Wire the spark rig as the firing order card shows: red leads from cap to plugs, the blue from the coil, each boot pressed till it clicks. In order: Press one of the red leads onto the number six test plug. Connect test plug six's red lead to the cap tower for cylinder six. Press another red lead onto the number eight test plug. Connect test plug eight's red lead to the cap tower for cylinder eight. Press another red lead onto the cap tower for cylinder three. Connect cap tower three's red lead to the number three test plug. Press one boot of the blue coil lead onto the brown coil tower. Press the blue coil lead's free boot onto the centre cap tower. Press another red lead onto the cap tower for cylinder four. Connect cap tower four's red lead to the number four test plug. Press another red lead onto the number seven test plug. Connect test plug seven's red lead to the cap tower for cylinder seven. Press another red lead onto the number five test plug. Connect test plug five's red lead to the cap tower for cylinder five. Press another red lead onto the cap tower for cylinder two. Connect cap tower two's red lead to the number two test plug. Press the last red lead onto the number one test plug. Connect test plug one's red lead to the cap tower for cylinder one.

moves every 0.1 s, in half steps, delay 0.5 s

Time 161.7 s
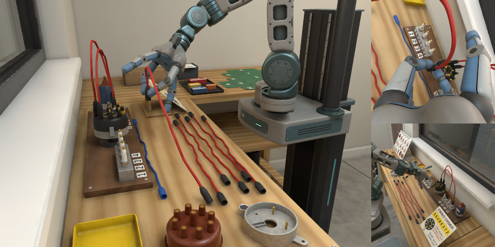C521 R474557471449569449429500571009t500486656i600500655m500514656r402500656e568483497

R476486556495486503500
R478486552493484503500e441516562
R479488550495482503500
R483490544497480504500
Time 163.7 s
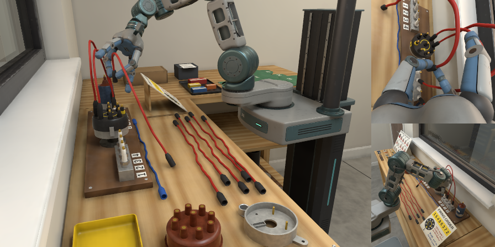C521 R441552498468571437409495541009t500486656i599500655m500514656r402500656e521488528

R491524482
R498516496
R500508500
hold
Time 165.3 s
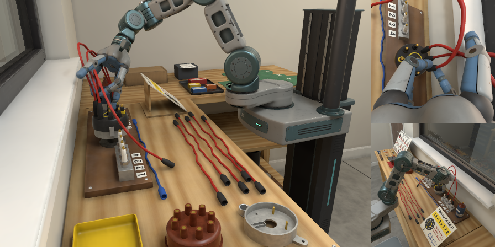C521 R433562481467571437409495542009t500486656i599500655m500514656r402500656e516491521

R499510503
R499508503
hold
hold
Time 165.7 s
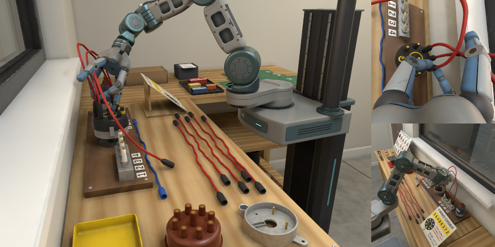C521 R433564481467571437409495542009t500486656i599500655m500514656r402500656e515491521

hold
hold
hold
R500512500t500527482i498500501m500460468
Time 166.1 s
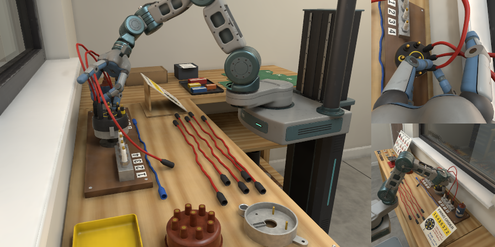C521 R433566481467570437409495541009t500486656i599500655m500514656r402500656e514492521

R500522500t500528480m500459466
R498526501
R499524503
R500526504
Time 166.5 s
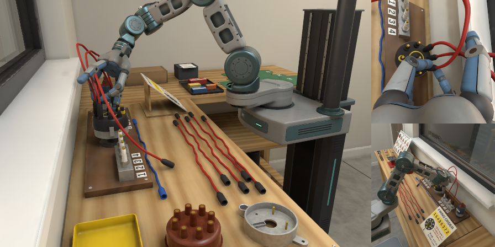C521 R433566481467570437409495541009t500486656i599500655m500514656r402500656e514492521

R499526503
R499524503
R499526503
R499526503
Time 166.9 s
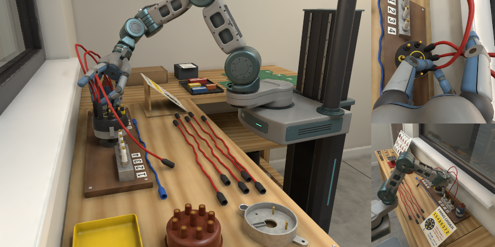C521 R433568481467570437409495541008t500487656i599500655m500514656r402500656e513492521

hold
hold
R501512502501500497500
R500502500500500500500t500526482i499500500
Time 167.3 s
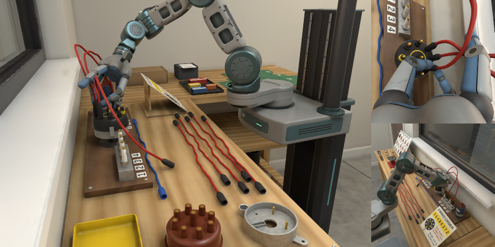C521 R433569481466569436409494541008t500488655i599500655m500514656r402500656e513492521

R500500500t500519488i506500497m500467476r493500497
Rt500505497i515500491m500488492r485500492
Rt500494502i524500484m500504500r480500488
Rt500493502i521500485m500506501
Rt500493502i515500487m500505501r488500491
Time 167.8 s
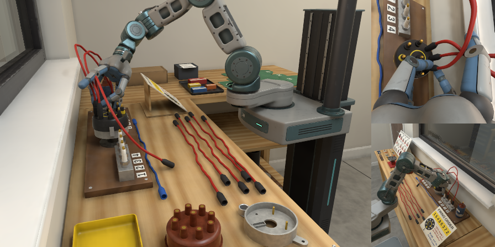C521 R433569481466569436409494541008t500488655i599500655m500514657r402500656e513493521

Rt500496501i509500491m500504501r487500489
Rt500499500i506500494m500501500r486500489
Rt500501500r485500487
Ri501500499m500499500r485500486
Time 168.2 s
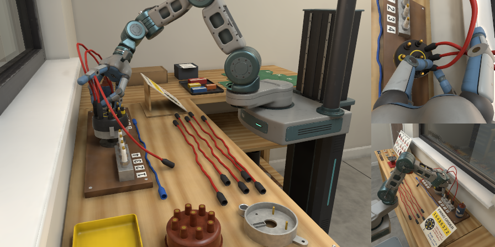C521 R433569481466569436409493541012t500486656i612500648m500516656r391500650e513492521

Ri499500501r484500486
R500498509504500498500i498500502r483500485
R501482515513500496500i497500502r483500484
R505464524527500492500i497500502r482500483
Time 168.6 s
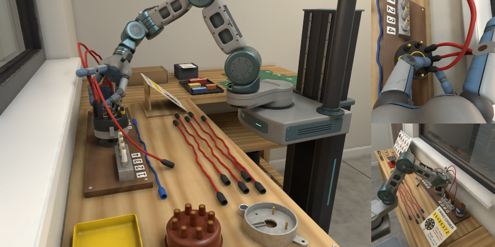C521 R433569480466569436409494541023t500479657i628500634m500521658r388500648e513492521

R513450547535498490500i498500502r484500484
R527448560539492488500i499500502r500500499
R532448576542488486500r506500506
R533450582545488483500i499500501r506500507
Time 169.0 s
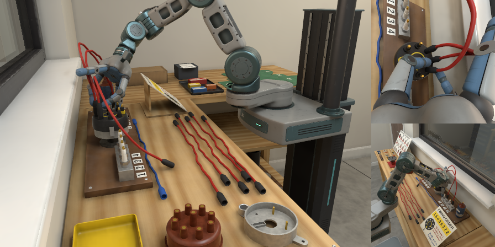C521 R433569479466569435409494541021t500481657i628500634m500520658r385500646e513492521

R534450586545490483500
R538450588541496485500t500498500m500502500r502500502
R543448590531506490500
R552450586518516496500
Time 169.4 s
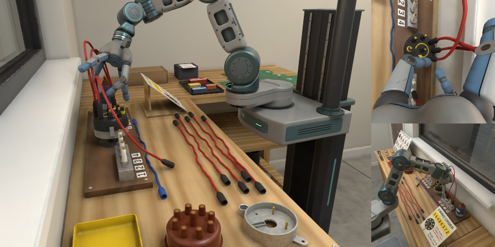C521 R437561489473583451408492538021t500480657i625500637m500520658r369500631e519489519

R574458571
R596470547
R592492507501496497500e568492472
R578514467501490493500
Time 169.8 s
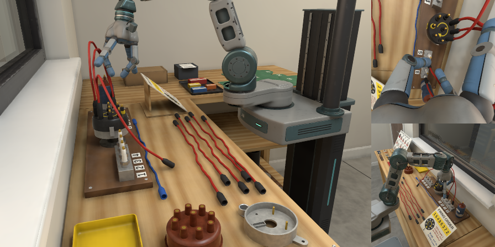C521 R444550507485596478405492530022t500480657i624500638m500520658r375500637e522487520

R565530440498478487500
R555536434496464487500
R549536435494454487500
R546536434494448492500
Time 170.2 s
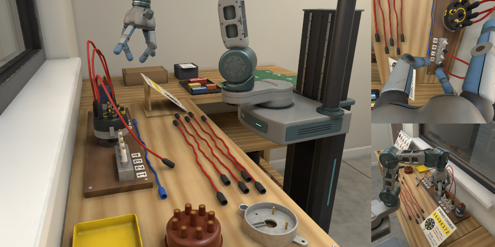C521 R459542522485598486407491536025t500478657i624500638m500522658r376500638e535484521

R541534438493444495500
R539530443490442498500
R536528450489442501500
R535526452487442502500
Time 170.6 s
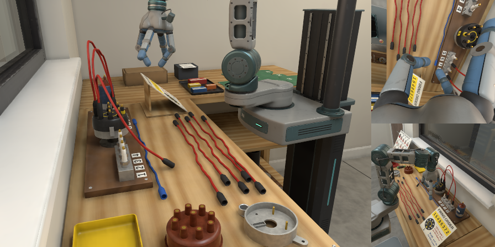C521 R474546512493598483402497521025t500478657i624500638m500522658r376500638e544483514

R532524456488444503500
R528522458487444506500
R529520459486444507500
R528520460486444509500
